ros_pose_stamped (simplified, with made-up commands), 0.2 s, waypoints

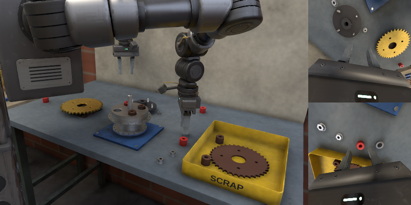R 473 -169 73, 0 0 -100, 48 88 0, 48. L 424 237 182, 0 0 -100, -97 23 0, 42. Base. Camera -16 -802 471, 46 81 -36, 87 -49 3
right_pose: {position: {x: 0.4729, y: -0.1687, z: 0.0733}, orientation: {x: -0.245, y: -0.969, z: 0.002, w: 0.000}}
right_gripper: {position: 0.0483}
left_pose: {position: {x: 0.4241, y: 0.2367, z: 0.1825}, orientation: {x: 0.620, y: -0.784, z: -0.002, w: 0.000}}
left_gripper: {position: 0.0424}
base: {forward: 0.0000, left: 0.0000, turn_left: 0.000}

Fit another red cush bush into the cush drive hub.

right_pose: {position: {x: 0.4747, y: -0.1668, z: 0.0567}, orientation: {x: -0.245, y: -0.970, z: 0.002, w: 0.000}}
left_pose: {position: {x: 0.4239, y: 0.2370, z: 0.1826}, orientation: {x: 0.620, y: -0.785, z: -0.001, w: 0.000}}
